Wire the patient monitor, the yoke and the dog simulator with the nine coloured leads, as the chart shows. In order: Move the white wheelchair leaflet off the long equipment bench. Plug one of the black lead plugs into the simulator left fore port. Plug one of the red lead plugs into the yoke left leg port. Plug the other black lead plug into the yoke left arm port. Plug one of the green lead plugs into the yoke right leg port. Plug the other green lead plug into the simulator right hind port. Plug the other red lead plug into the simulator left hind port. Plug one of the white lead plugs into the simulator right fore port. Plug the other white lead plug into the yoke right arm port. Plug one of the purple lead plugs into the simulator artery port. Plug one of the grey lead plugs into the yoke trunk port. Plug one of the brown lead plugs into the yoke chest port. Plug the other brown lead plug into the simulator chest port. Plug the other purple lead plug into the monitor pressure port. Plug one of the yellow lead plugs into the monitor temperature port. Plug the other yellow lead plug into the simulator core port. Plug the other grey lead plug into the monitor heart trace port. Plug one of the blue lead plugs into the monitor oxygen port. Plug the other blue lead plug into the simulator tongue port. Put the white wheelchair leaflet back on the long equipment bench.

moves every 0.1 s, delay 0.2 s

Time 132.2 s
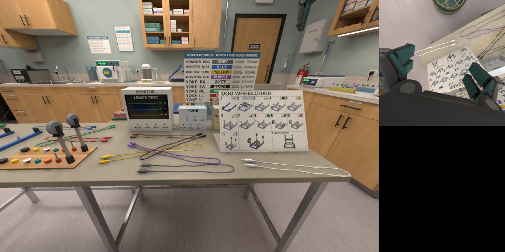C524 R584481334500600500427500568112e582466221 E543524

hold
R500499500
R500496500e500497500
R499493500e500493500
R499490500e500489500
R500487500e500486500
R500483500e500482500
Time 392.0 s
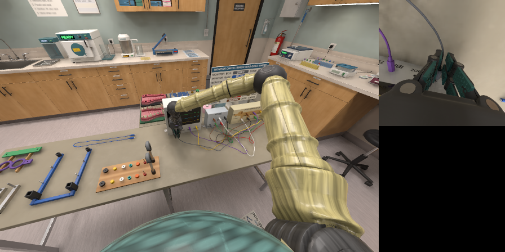C542 R481666406499600505403500476012e582553369 E484542

hold
hold
R499500504
R498500505501500500500
R498500506
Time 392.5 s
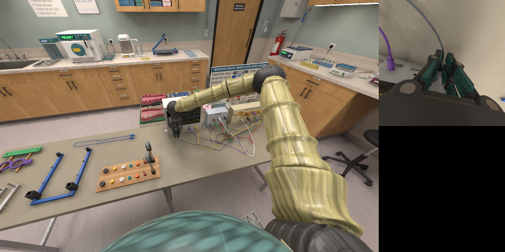C542 R480666407499600504403500476011e582553370 E484542

R498500507
R498500508502500501500
R498500508
R498500507
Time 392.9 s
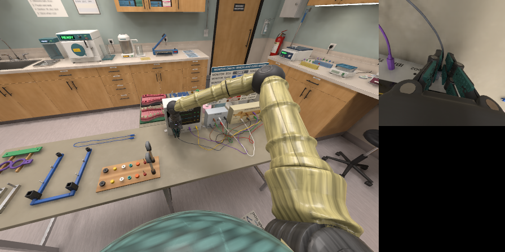C542 R480666408499600504403500476011e581553370 E484542

hold
hold
R498499507
R498499509e499504501
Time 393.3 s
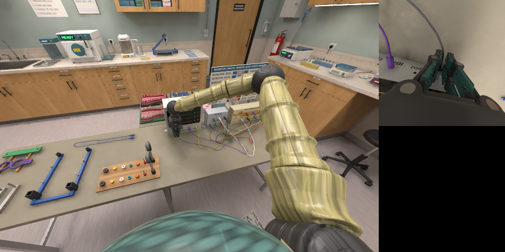C542 R480666409499600505403500476011e581553370 E484542

hold
hold
R499500504
R500499500501500500500
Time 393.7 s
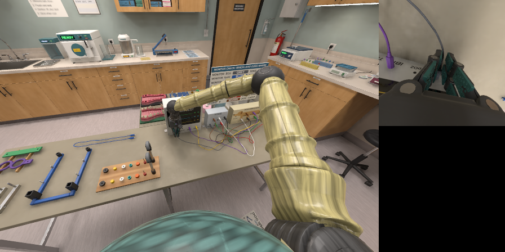C542 R480666409499600504403500476011e581554370 E484542

R501499499
R500499499500500500512
hold
R501499500
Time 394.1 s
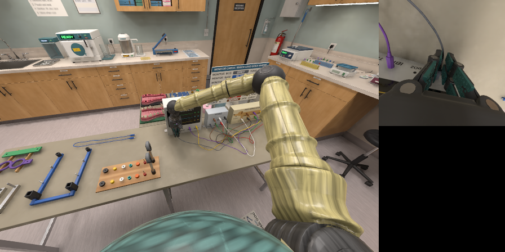C542 R480666408499600505403500475013e582553369 E484542

R501500500
R499500499
hold
hold
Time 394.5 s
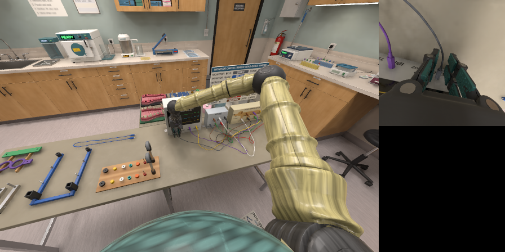C542 R480666408499600505403500476023e582553369 E484542

R500500500
hold
R500499500
R500495499
R500489496
R502479489e508490496
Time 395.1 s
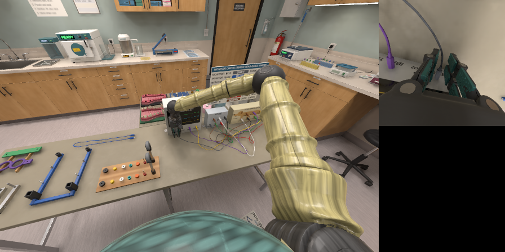C542 R480666408499600505403500476023e582553369 E484542

R502471482e513483493
R492467475e504480494
R478470470e490480497
R460482475500502499500e469487503
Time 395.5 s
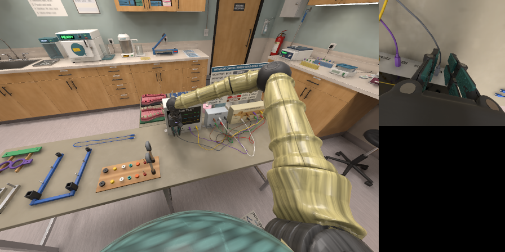C542 R480656403498600505403500476023e585546367 E484542

R446494484500505500535e452496507
R441502493499511500500e443501508
R442503499499518500500e442503506
R445503504500524500500e444504503
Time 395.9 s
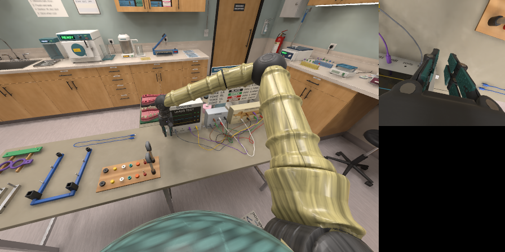C542 R462649393499600505402500481030e567542369 E484542

R448503506501526501500e446506501
R452503507501527501500e450506499
R456504509500528501500e453506497
R458504509500528501500e454507495
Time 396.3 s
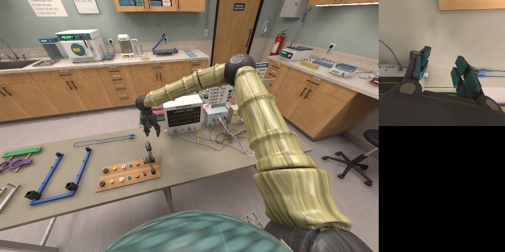C542 R438651395501600505401500517058e543545370 E484542

R458503510501528500500e455508493
R458504509501528500500e455511492
R458504509501528501500e456512491
R459504509501528501500e456514490
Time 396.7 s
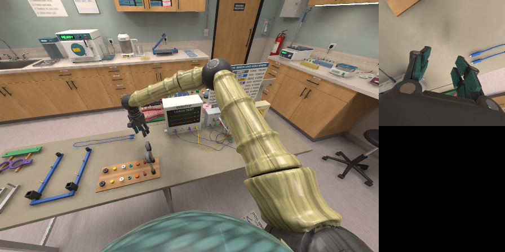C542 R420652399503600503417501556058e522549367 E484542

R459503510501527501500e455516488
R458504509501527501500e454519486
R459505509501527500500e454522483
R463512508501525500500e456526482
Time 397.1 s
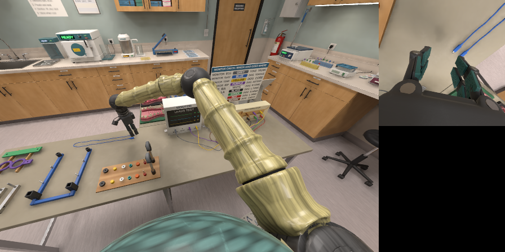C542 R401654404504600502448501585058e502556362 E484542

R469520507501521501500e462530484
R482523505501512501500e477526490
R495522503
R501513501
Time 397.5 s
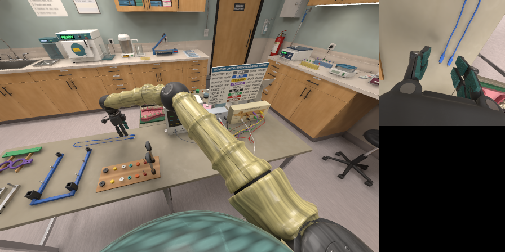C542 R386662407505600500480501598058e487568355 E484542

R501503500501500500500
hold
R500500500
hold
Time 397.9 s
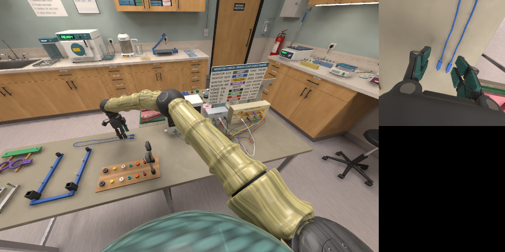C542 R386665407505600501481500598058e486570355 E484542

hold
R501500500
R501500501
hold
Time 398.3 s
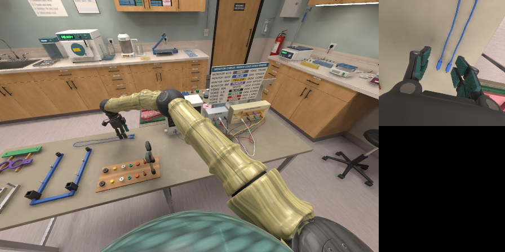C542 R386665407505600501481500598058e486570355 E484542

hold
hold
R501506500500500500463
R503512500
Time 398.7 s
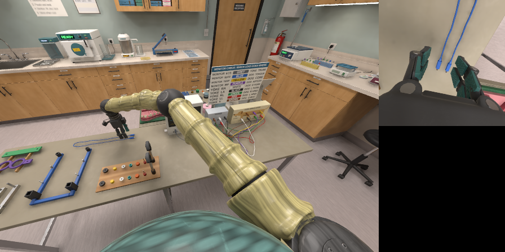C542 R386665407505600501481500598058e486570355 E484542

R503515500
R503515501
R502515500
R500514500
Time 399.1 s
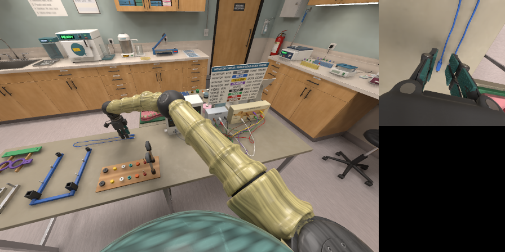C542 R387670408505600501481500598021e486573355 E484542

R500512500
R500509500
R500506500
R500505499
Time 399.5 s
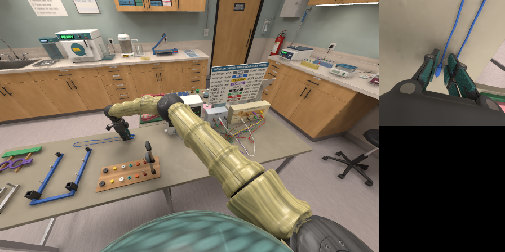C542 R388676408505600501481500598021e485576355 E484542

hold
hold
R500504500500500500479
hold
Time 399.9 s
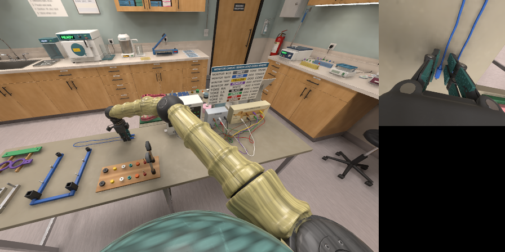C542 R387677408504600501481500598021e485577355 E484542

hold
hold
hold
hold
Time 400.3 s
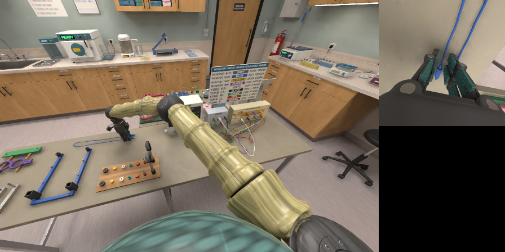C542 R387677408504600501481500598021e485577355 E484542

hold
hold
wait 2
R501498501e501501502
R501491501e504497503
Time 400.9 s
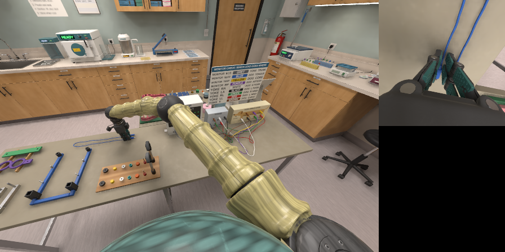C542 R387677408504600501481500598011e485577355 E484542

R501475500
R504462498500498500500
R523463494500490500500
R544472490500483500500e552457523
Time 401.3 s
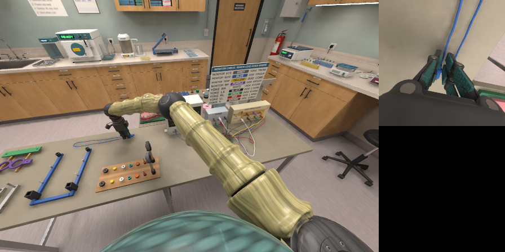C542 R388668408504600501479500598011e488570357 E484542

R557483488499478500500e563462524
R561491487498476499500e563471520
R561495486499475499500e562477517
R562496485499475499500e562479513
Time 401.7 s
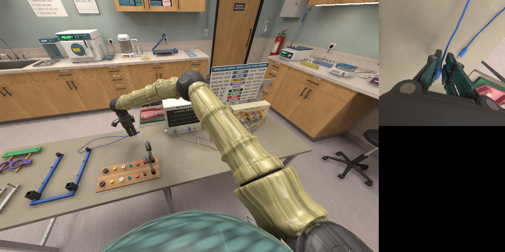C542 R410660402503600503451499587011e512553365 E484542

R563496486499475499500e561481509
R563496487499475499500e561484506
R563497488499475499500e562488504
R563497490499475499500e562490501
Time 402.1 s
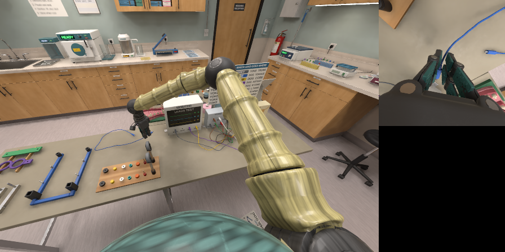C542 R437657396502600505422499563011e540544369 E484542

R564498492499474499500e563492498
R564498494499473499500e563496496
R564499498499472499500e565499493
R564500501499472499500e563502490
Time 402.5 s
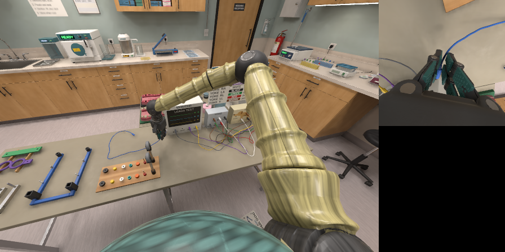C542 R464656392501600505404499529011e567540369 E484542

R564502503500472499500e562506488
R560504506500473499500e558506486
R543513513500480499500e537512492
R523522519500488499500e514517500
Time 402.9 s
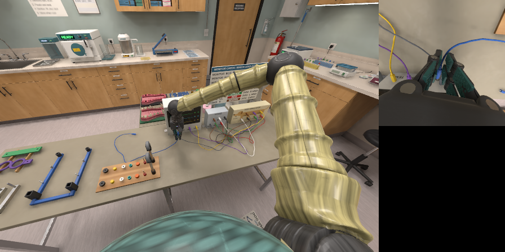C542 R491657393499600505401499487011e595542363 E484542

R507524520500494499500e498515505
R499518515e493512506
R499508508
R500502502
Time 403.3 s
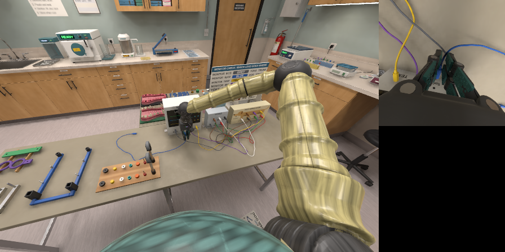C542 R497666401499600504403500475011e597549364 E484542

hold
R498500499
hold
hold
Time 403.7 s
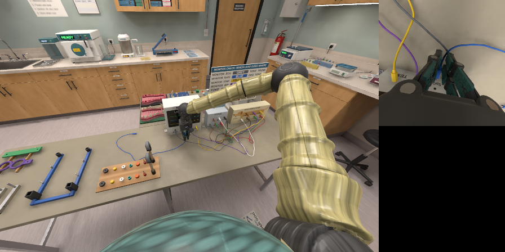C542 R497667402499600505403500476011e597549364 E484542

hold
R497499507
R493499514
R493499515
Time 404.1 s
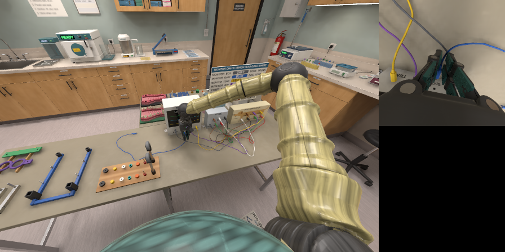C542 R496667403498600505403500476011e596549365 E484542

R495500512
R497499509
R498499507
R498500505e499504501
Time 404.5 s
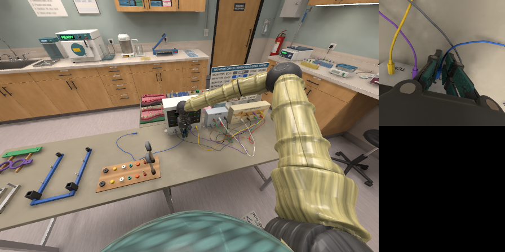C542 R494666408499600505403500476011e592550366 E484542

R498500504
R499500504
R499499504
hold
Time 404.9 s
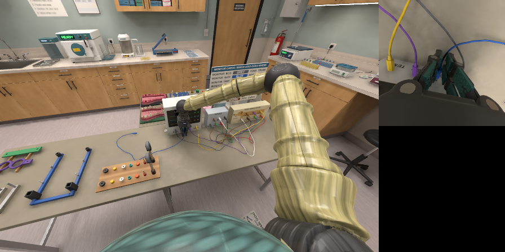C542 R494666410499600504403500476011e592551366 E484542

hold
hold
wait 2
R499500503502500500500
R499501504504500501500
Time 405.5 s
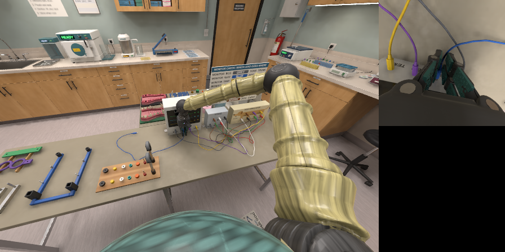C542 R494666411499600504403500475011e591551367 E484542

R499501505
R499500507
R498500508502501500500
R498500508
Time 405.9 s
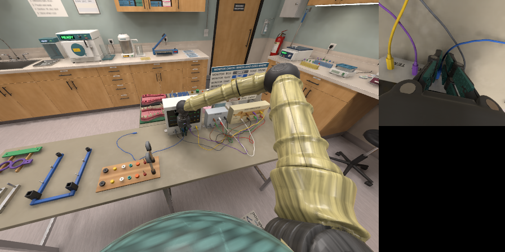C542 R493667411498600507403500475011e591551367 E484542

R498499508
hold
hold
hold
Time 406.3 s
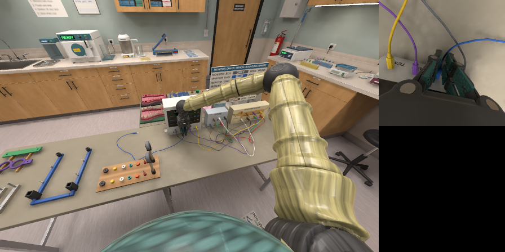C542 R493667412498600507403500476011e591550367 E484542

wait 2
R499499506
R498499507502500501500
R498499508
R498499507
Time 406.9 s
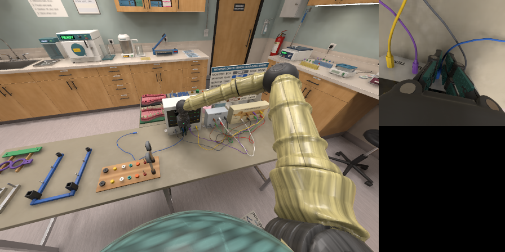C542 R493667413498600507403500476011e591550367 E484542

R499499504500500500500
R500498500498500499500
hold
R500499499500500500511
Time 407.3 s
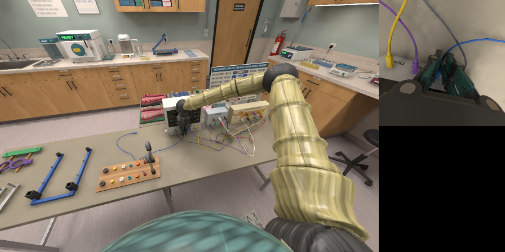C542 R493666412499600505403500475011e590550367 E484542

Re503504500
hold
hold
hold
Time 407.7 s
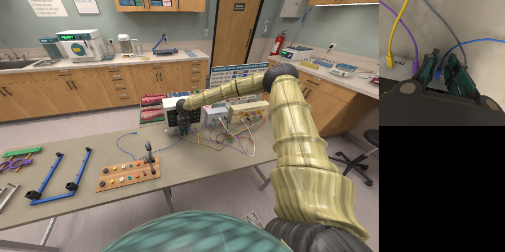C542 R493666412499600505403500475023e591551367 E484542

hold
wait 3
R499500499
hold
hold
